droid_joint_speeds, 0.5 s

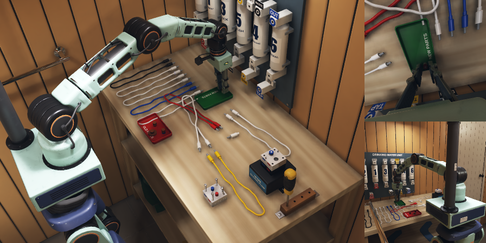R joints -13 70 2 50 -3 55 15, 706 152 887, 8 0 -100, 0 100 0, 22. Torso joints 444. Base. Camera -32 -977 2037, 31 64 -70, 86 -50 -9

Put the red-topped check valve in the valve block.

[0.01, 0.00, 0.01, 0.01, 0.01, -0.01, -0.01, 1.00, 0.000, 0.000, 0.000, 0.000]
